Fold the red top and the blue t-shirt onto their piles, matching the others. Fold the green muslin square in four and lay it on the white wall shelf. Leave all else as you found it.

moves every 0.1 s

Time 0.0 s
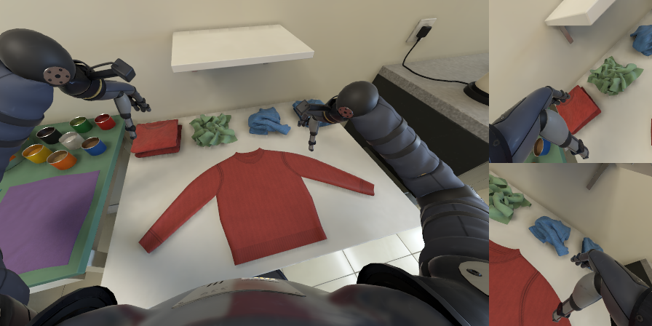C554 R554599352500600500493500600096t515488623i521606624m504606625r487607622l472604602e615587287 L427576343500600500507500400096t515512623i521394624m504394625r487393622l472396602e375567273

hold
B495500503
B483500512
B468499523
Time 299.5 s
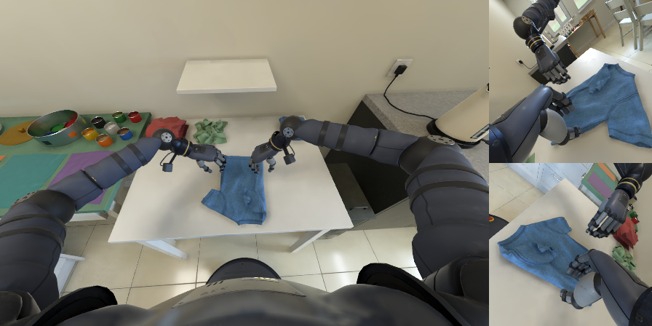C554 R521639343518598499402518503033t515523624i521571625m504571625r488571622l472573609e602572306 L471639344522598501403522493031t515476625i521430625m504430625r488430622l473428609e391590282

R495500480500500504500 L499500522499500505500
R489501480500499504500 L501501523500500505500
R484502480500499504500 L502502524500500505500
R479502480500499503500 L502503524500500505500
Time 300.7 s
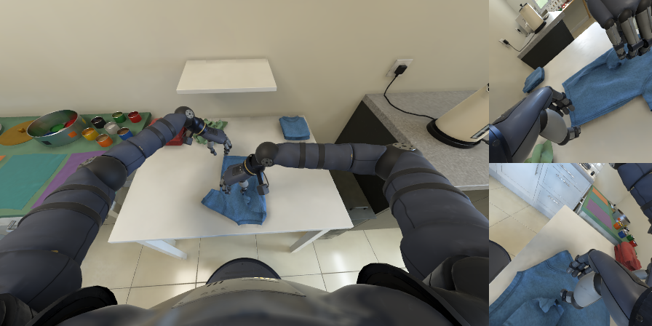C554 R491641321501600500400501500033t515523624i521571625m504571625r488571622l472573609e593580308 L473644371501600500400501494031t515476625i521430625m504430625r488430622l473428609e416585302

R478504496 L503505506
R478505497500500501500 L503506504
R478506497e481505506 L504506503
R478507497e480504506 L504507503500501500500
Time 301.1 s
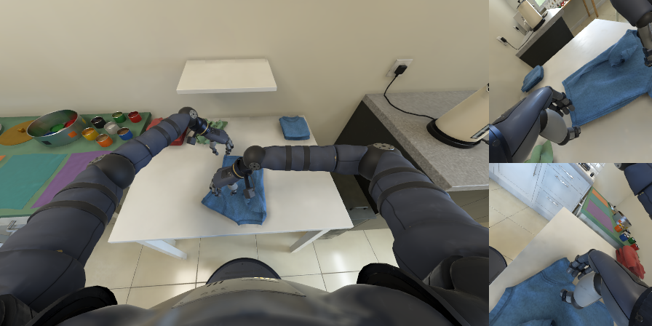C554 R482644320500600499400500500033t515523624i521571625m504571625r488571622l472573609e585583311 L475646373500600499400500494031t515476625i521430625m504430625r488430622l473428609e420585304

R479508498 L503507504
R480509498 L504507503
R480510497 L504507503
R479511497 L504508502501501500500
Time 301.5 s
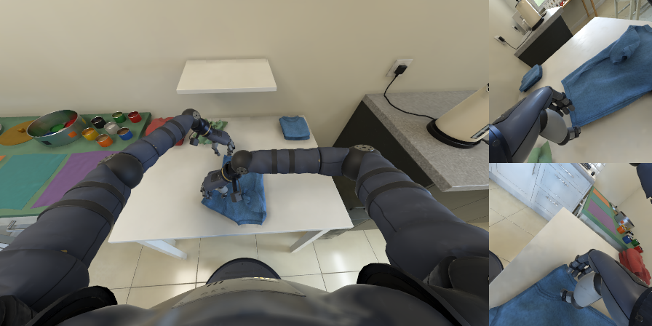C554 R473648319500600499400500500033t515523624i521571625m504571625r488571622l472573609e576586312 L476650374500600499400500495031t515476625i521430625m504430625r488430622l473428609e425585305

R480512498 L504508502
R481511498 L504508501
R483510499 L504507501
R487508499 L502506501500501501500
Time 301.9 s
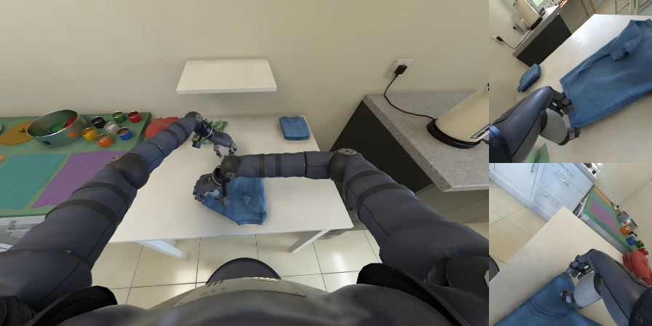C554 R465652318500600499400500500033t515523624i521571625m504571625r488571622l472573609e568590312 L478653375500600500400500495031t515476625i521430625m504430625r488430622l473428609e429586305

R491506499 L502504501
L501502500500500500500
hold
R500500500
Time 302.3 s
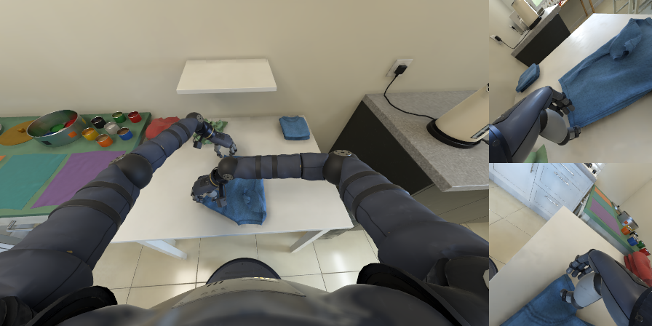C554 R463654318500600500400500500033t515523624i521571625m504571625r488571622l472573609e565591312 L478654375500600500400500496031t515476625i521430625m504430625r488430622l473428609e430587305

R499500500500499500500
hold
hold
R501504500 L501504500
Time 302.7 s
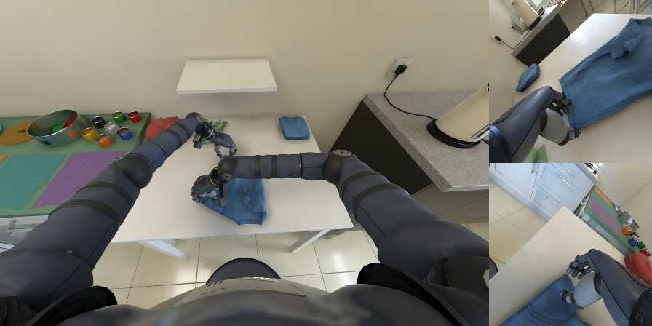C554 R463654318500600499400500499033t515523624i521571625m504571625r488571622l472573609e565591312 L478654375500600500400500496031t515476625i521430625m504430625r488430622l473428609e430587305

R501509500 L501509500
R500512500 L502512499
R499512500 L502512499
R500512500 L501512499
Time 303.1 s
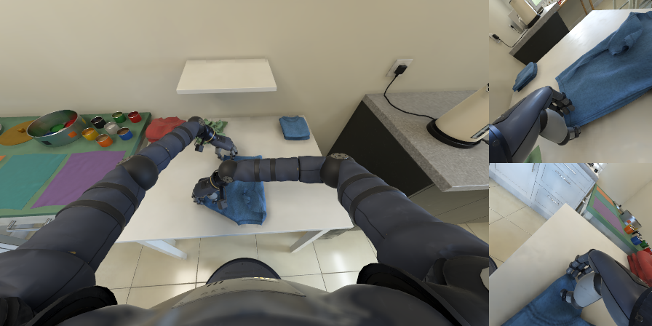C554 R463659318500600499400500499033t515523624i521571625m504571625r488571622l472573609e564593311 L479659375500600500400500496031t515476625i521430625m504430625r488430622l473428609e433588305

R501510500 L501510499
R500506500 L501506500
hold
hold
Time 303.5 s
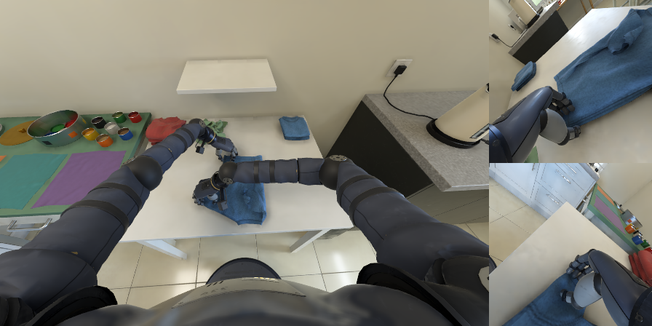C553 R463661318500600500400500499033t515523624i521571625m504571625r488571622l472573609e564594311 L479661375500600500400500496031t515476625i521431625m504431625r488430622l473428609e436588306

R502502500t500504500i500497500m500497500r500496500l501496500 L501503500t500494500i500502501m500503501r500505500l500504500
R503502500t500505500i500496500m500496500r500495500l501495500 L502503500t500493500i500503501m500504501r500506500l500505500
R504502501t500505500r500495500l500495500 L503503500i500503501r500506500l500505500
R504502501t500505500i500496500m500496500r500495500l500495500 L502503500t500494500i500505500m500505500r500506500l500505500
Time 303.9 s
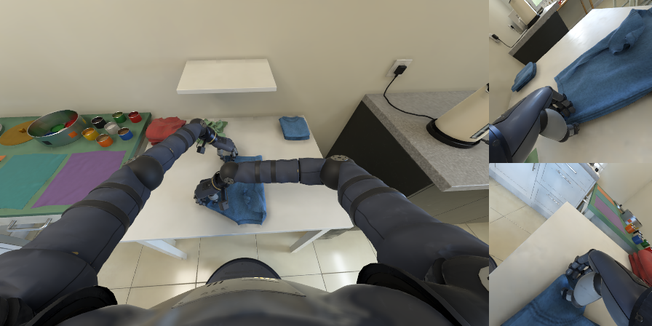C553 R464661318500600500400500499026t515526624i521567625m504567625r488567622l473569609e564594311 L480661375500600500400500496020t515470625i521435625m504435625r488435622l472432609e437588306

R503502501t500504500i500496500m500496500r500495500l500495500 L502503500t500495500i500505500m500505500r500506500l500505500
R503502500t500503500i500496500r500495500l500495500 L502503500t500495500i500505500m500505500r500506500l500505500
R503502500t500504500i500496500m500496501r500495500l500495500 L501503500t500495499i500504500m500505500r500506500l500504500
R503502500i500496500m500496501r500495500l500495500 L501503500t500495499i500504500m500504500r500506500l500504500
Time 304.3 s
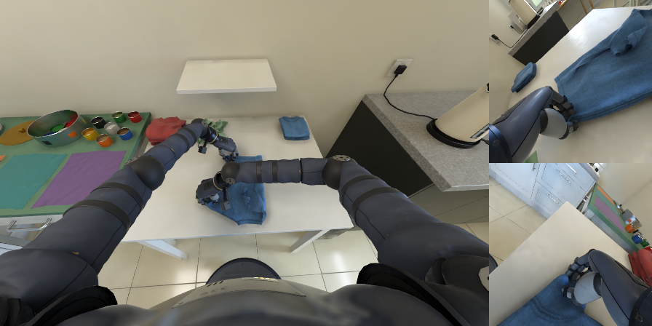C554 R465661318500600500400500499017t515531624i521563625m504563625r488561622l472563609e566594311 L481661375500600500400500496009t515465625i521441625m504441625r488442622l472438609e438588306

R504502500t500503500i500496500r500495500l500494500 L501503500t500495500i500504500m500504500r500506499l500504500
R504503500t500504500i500496500m500495500r500495500l500494500 L501503500i500504500m500504500r500506499l500504500
R504503500i500496500m500495500r500495500l500494500 Lt500496500i500504500m500504500r500506500l500504500
R504502500t500503500i500496500m500495500r500494500l500494500e501497502 L500503500t500494500i500505500m500505500l500504500
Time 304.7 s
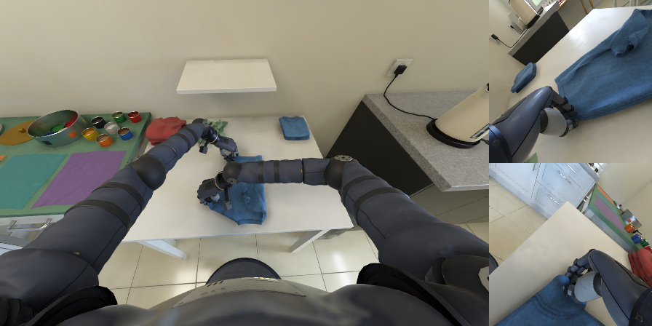C554 R466661318500600500400500499008t515535624i521558625m504557625r487555622l472555610e567594311 L482661375500600500400500496002t515462625i521445625m504445625r488450622l472443609e438588306

Rt500503500i500495500m500496500r500494500l500494500 Lt500492499i500505500m500505500r500503500l500505500
Rt500503500i500495500m500496500r500494500 Lt500495499i500506499m500505500l500505500
R501502501t500504500i500495500m500496500 Lt500496498i500507498m500506499l501505500
Rt500504500i500494499m500496500 Lt501486495m500503498
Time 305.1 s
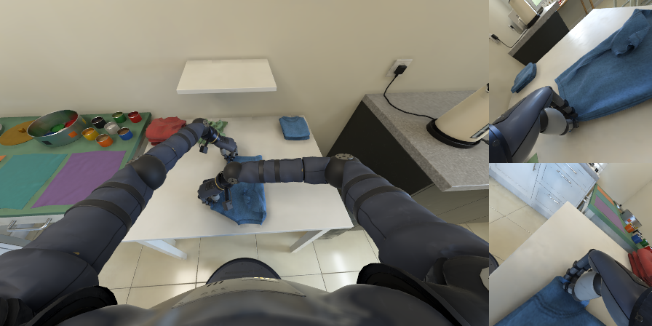C554 R467660318500600500400500499000t515538625i521553626m504552625r487548622l472550610e567593311 L483660375500600500400500496000t515464626i521449626m504449626r488453622l472449609e438588306

Rt500505500i500494499m500495500l501499500 Lt502471488i498514494m501506496
Ri500494498m500495500 Lt504458480i497520491m501509495l500501500
Rt501510497m500497499 Lt505456477i498522489m501510494
Rt502525490i498486494m501493496
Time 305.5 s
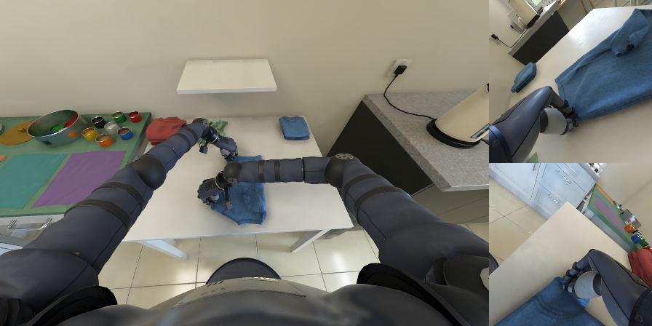C554 R467660318500600500400500499000t515538625i521552626m504550626r487547622l473549610e567593311 L482660375500600500400500496000t515462626i521448626m504448625r488453622l472451609e439588306

Rt505538481i497479491m501490494
Rt505540478i498477489m501489494 L500503499m500511494
hold
Rm502489494
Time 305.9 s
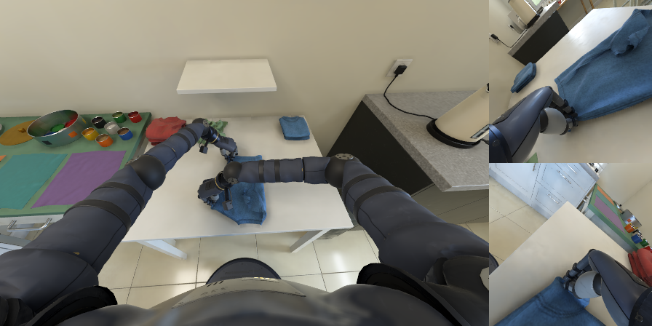C554 R467660318500600500400500499000t515540625i521551626m503550625r487547622l473549610e567593311 L482660375500600500400500496000t515461626i521447626m503449625r488453622l472451609e438588306

Ri497477489
hold
R501503500i497477489
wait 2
R501499500500500500500 L499502500
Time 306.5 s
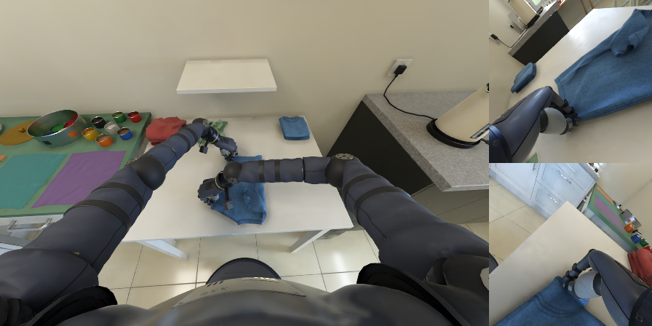C554 R467660319500600500400500499000t516540625i522551626m508550626r487547622l473549610e567593311 L482660375500600500400500496000t515461625i521447626m502450625r488453622l472451609e438588306

R502494500500500501500 L500500500500500501500
R504487500500500503500 L500496500500499503500
R506481500500500504500 L501493500500498503500
R509479500500500504500 L502491500500498503500e492493502
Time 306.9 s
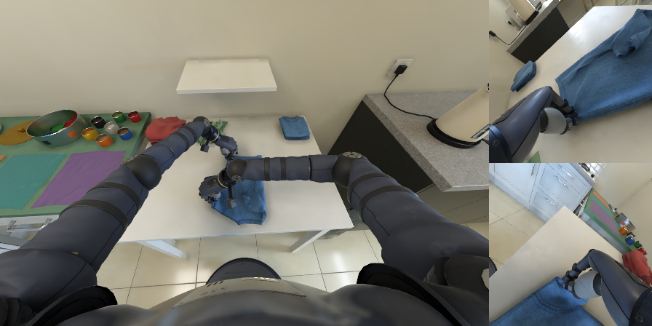C554 R469654318495600500400495499000t516540625i522551626m508550626r487547622l473549610e571591311 L483658375497600500400497494000t515460625i521446627m502450624r488453622l472451609e436588306

R511479499499500504500 L503492499500498504500
R513481500499500505500 L502493500500498504500
R516483500500500507500 L503494500499498504500
R520484500500500508500 L504495500499499505500
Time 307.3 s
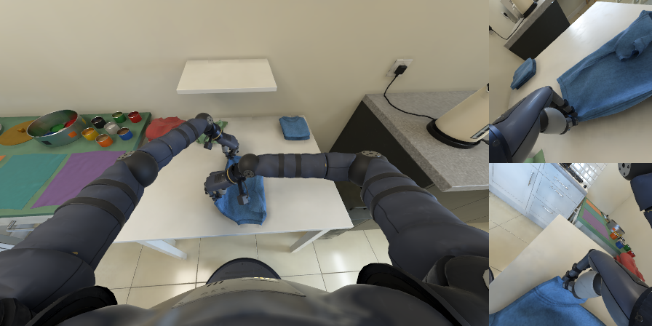C554 R474647318488599500401488499000t516540625i522551626m508550626r487547622l473549610e581589310 L483656375491600499401491491000t515460625i521446627m502450624r488453622l472451609e434585307

R523486500500500508500 L506496500500499505500
R525489500500500509500 L506496500500498505500
R525493500500500509500 L505497500500498506500
R525498500499500508500 L505499500499498505500
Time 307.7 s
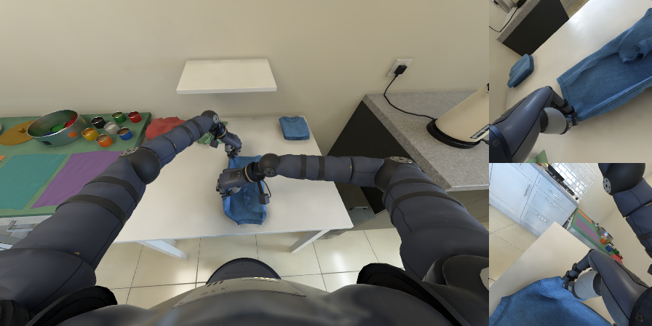C554 R485642318474597500403474499000t516540625i522551626m508550626r487547622l473549610e595587304 L485654375482598498402482489000t515460625i521446627m502450624r488453622l472451609e436583308

R524503500499500508500 L506500500499498504500
R523507499500500508500 L506501500499498505500
R522510500500500508500 L506501500500499505500
R520511500500500508500 L506501500500499504500
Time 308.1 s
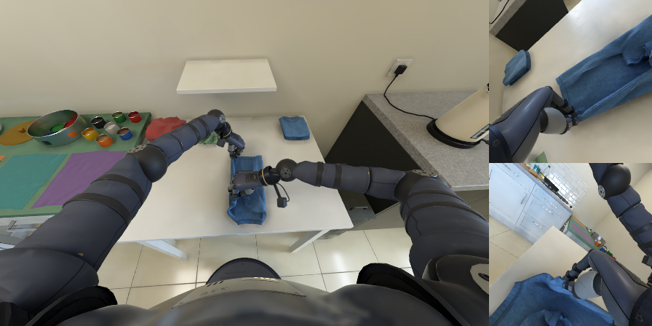C554 R494645318463593500407463500000t516540625i522551626m508550626r487547622l473549610e605589295 L488655375476597497404476487000t515460625i521446627m502450624r488453622l472451609e441582309

R518512500500500508500 L505502500500498504500
R515514500500500508500 L506503500500498503500
R513516500500500507500 L506504500499498503500
R511517500500500507500 L506504500
